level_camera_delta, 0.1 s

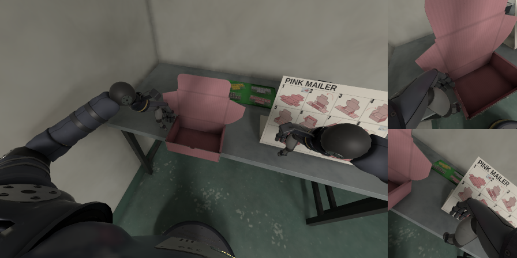R 306 444 283, -10 99 3, 28 0 96, 46, tips 14 16 124, 21 77 125, 3 78 125, -12 78 122, -27 80 109. L -107 470 409, 31 92 -26, -34 -15 -93, 42, tips 15 -18 124, 21 -75 126, 4 -75 125, -13 -76 122, -28 -78 109. Base. Head 16 51. Camera 585, 0 78 63, 100 0 0

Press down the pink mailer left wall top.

R500500500500500500499t500500500i500500500m500499500r500500500l500501500 L501503500501500502497t500497500i500502500m500501500r500503500l500503500 B500500500 E500500
